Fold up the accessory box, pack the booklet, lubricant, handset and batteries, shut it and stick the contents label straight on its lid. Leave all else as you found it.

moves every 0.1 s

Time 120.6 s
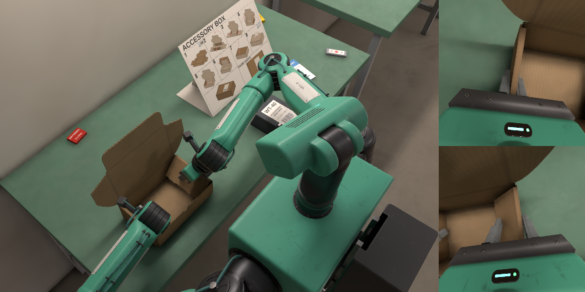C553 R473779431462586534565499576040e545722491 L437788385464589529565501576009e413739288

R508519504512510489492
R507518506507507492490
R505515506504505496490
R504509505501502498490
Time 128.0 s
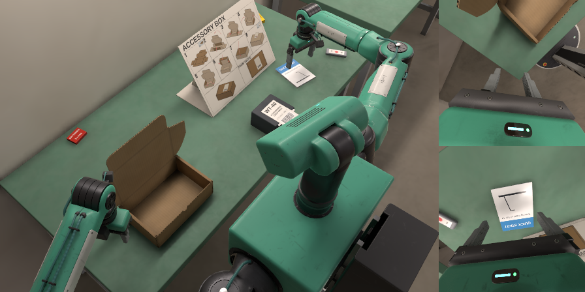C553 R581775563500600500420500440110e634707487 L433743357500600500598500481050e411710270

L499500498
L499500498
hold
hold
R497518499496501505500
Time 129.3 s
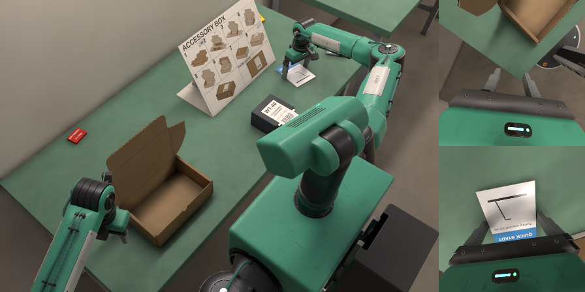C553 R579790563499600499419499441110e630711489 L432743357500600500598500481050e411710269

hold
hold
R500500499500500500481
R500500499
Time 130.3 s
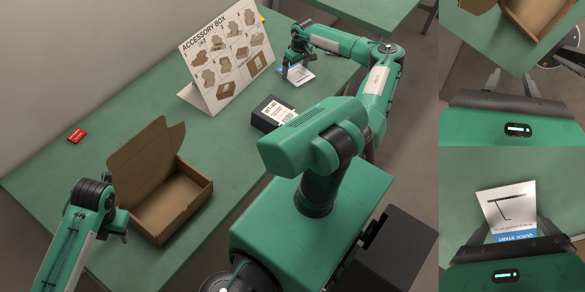C553 R578788563500600500419500441104e631710489 L432743357500600500598500481050e411710269

R495448491500497500500
R487454481500494500500
R477463469500491500500 L500500498
R469472458500487500500
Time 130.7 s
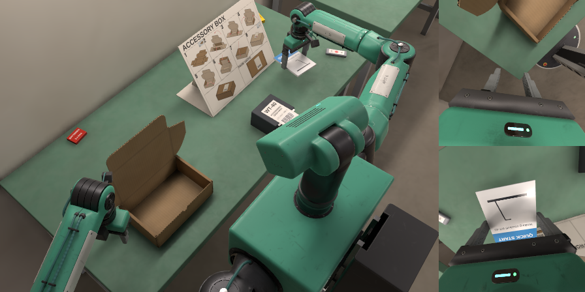C553 R574770557500600501423500436104e635707487 L432743357500600500598500481050e411710269

R465480452500485500500
R465486449499485500500
R465491446499485500500
R466494445499484500500
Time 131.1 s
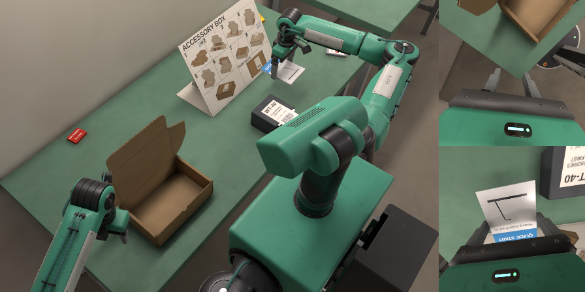C553 R557762534500600501441501420104e637706486 L432743357500600500598500481050e411710269

R466495444499484500500
R467495444499484500500e490499507
R469496443499484500500e486499509
R470496443500484501500
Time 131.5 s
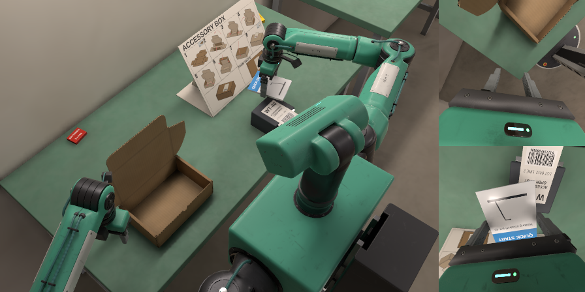C553 R543760511500600500462501408104e633706488 L432743357500600500598500481050e411709269

R470497442500484501500
R470497442499484500500
R470498441499484500500
R470498442499484500500
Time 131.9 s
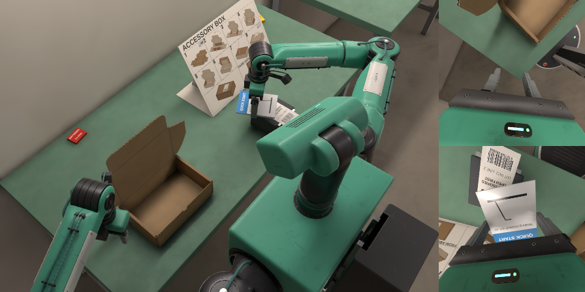C553 R532760490500600501482501402104e623708493 L432743357500600500598500481050e411710269

R471499442499484500500e456503515
R471500443500484500500 Le500497501
R470500444500484500500
R469500444499484500500
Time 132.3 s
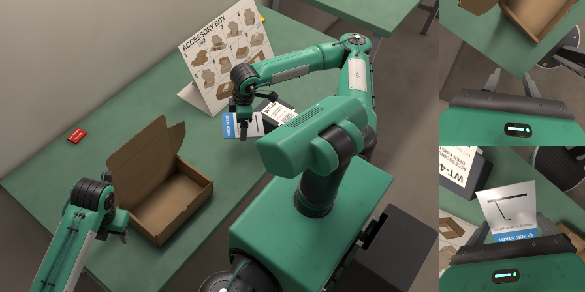C553 R517760462500600501508501400104e602709499 L432743357500600500598500481050e411709269

R468501444499484500500
R466501446500485500500
R465502447500485500500
R464502449500484501500
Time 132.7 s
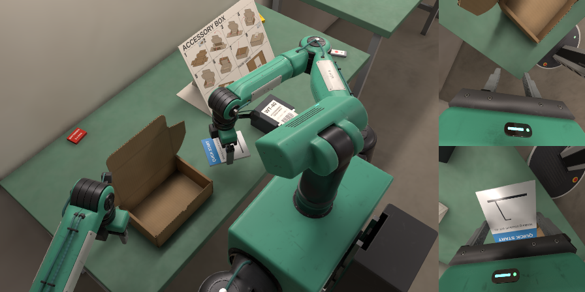C553 R502761439501600500531500405104e571713499 L432744357500600500598500481050e411709269

R461502450500484501500
R460502452500484500500
R457503455499484500500
R454503457499484501500
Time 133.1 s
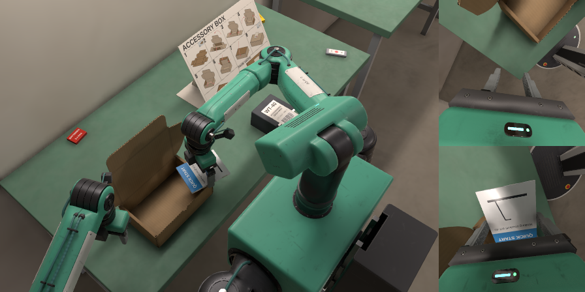C553 R484762419501600500553500415104e541715490 L432744357500600500598500481050e411709269

R453503460500485501500
R452504464500485501500
R452507469500486501500
R456513475500487501500
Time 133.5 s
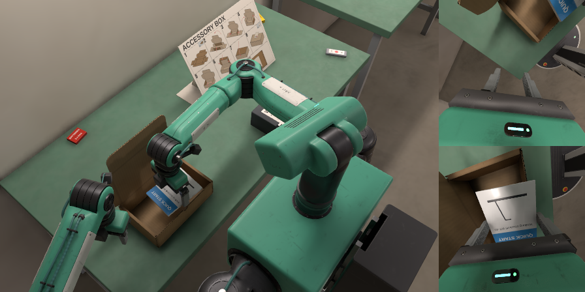C553 R462765403501600500571500430104e519716475 L432744357500600500598500481050e411709269

R472526488500492501500
R488539500
R497545505
R500543504
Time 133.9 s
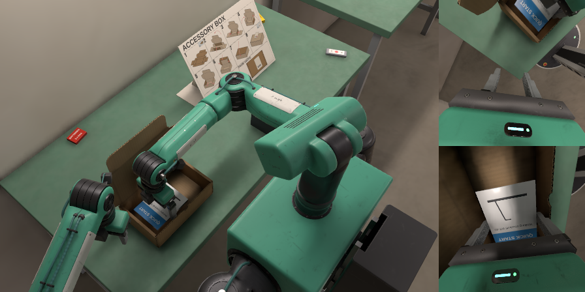C553 R454780400501600500576500435104e515723469 L432744357500600500598500481050e411709269

R501532502
R501519501
R502508501
R502502501
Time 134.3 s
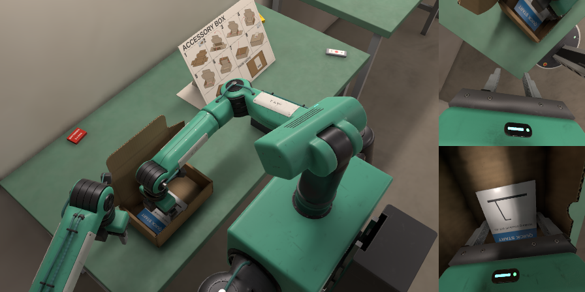C553 R454790400500600500576500435104e516728469 L432744356500600500598500481050e411709269

hold
hold
hold
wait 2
R502500502
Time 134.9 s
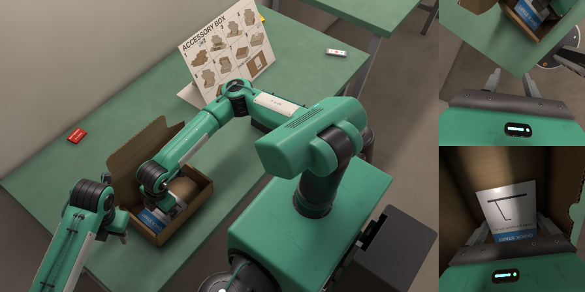C553 R454790400500600500576500435104e516728469 L432744357500600500598500481050e411709269

R503500502
hold
R502500501
hold
R501500501500500500510
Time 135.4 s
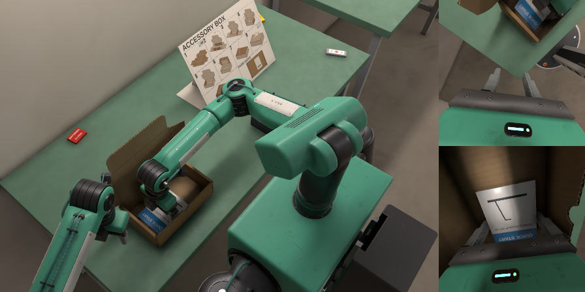C553 R455790401500600500576500435104e516729470 L432744357500600500598500481050e411709269

L491506501
L474516503
R501488499 L462523504
R501468499 L459525505
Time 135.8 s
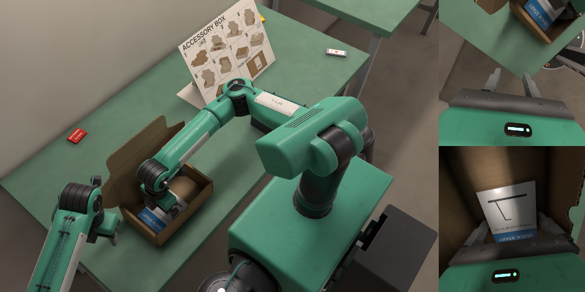C553 R455789401500600500575499434110e516728470 L422750358501600500598499481050e412711267

R503455501 L460524505
R506454503501500500485 L460524505
R518465509 L460524505
R533479518500500500470 L459525505
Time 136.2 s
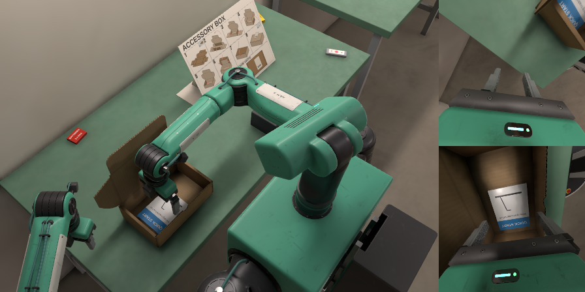C553 R458771402500600501576500435110e517718473 L404761360501600500598499481050e412715268

R545490525 L471517504
R550494528500500500460 L488507502
R550495528500500500480
R550495527500500499483
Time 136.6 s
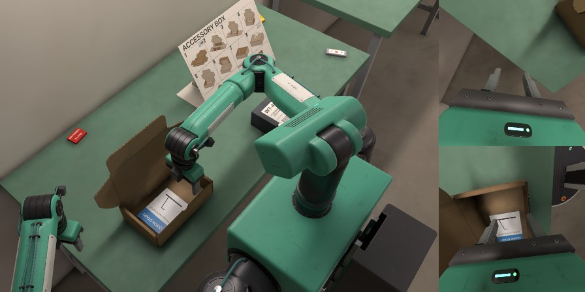C553 R477767413499600500576501435065e534717486 L396766361500600500598500481050e412717269

R549496526
R548496526e550493523
R536497520e540494516 Le498497503
R519498510
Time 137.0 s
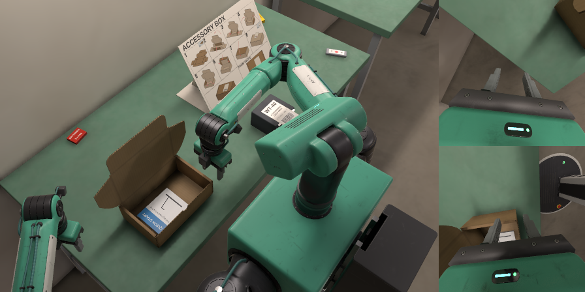C553 R496766424500600500576500435050e554715495 L396766361500600500598500481050e412717269

hold
R501500500
R501500500500500500500
hold
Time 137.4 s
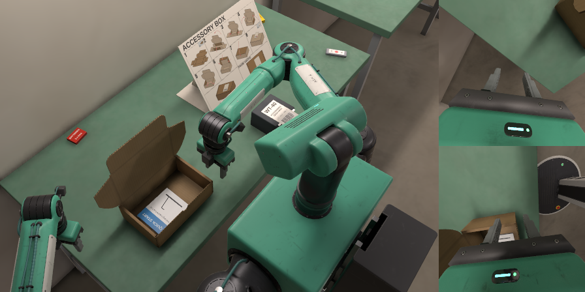C553 R497766424500600500576500435050e556715496 L396766361500600500598500481050e412716269

hold
hold
hold
L502498501
hold
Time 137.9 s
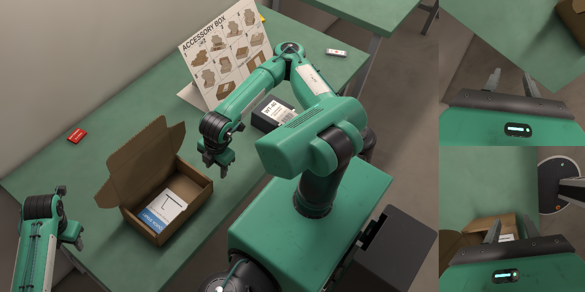C553 R498766424500600500576500435050e556715496 L396766361500600500598500481050e412716269

L502498501
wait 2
R501499500
R501496500 L502496500
R501490500e500492500 L502490500e499493503
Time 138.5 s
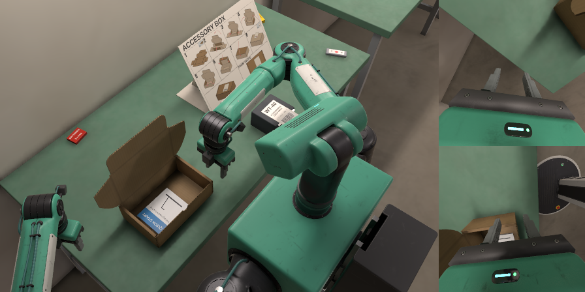C553 R498765424500600500576500435050e556715496 L397765361500600500598500481050e412716270

R501484500e500484500 L501483500e499485503
R501478500e500480500 L501477500e499481503
R502476500e500479500 L501475500e499481503
R502478500e500480500 L501477500e499481503
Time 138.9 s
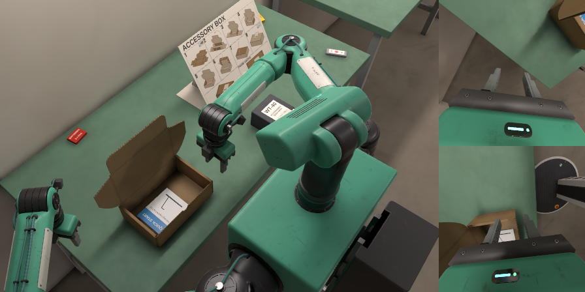C553 R497757424500600500576500435050e556706496 L397756361500600500598500481050e412708270

R501481500e500482500 L501480500e499482502
R501483500e500484500 L502482500e500485502
R501481500e500483500 L502481500e500482502
R501478499e500480500 L501478500e499479502
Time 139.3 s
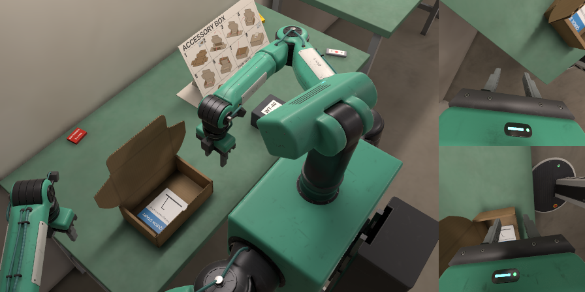C553 R497748425500600500576500435050e556698496 L397748361500600500598500481050e412700270

R502478499e500480500 L501478500e499480502
R502479500e500480500 L501478500e499481502
R501483500e501483500 L501482500e499483502
R501482500e500482500 L501481500e500482502
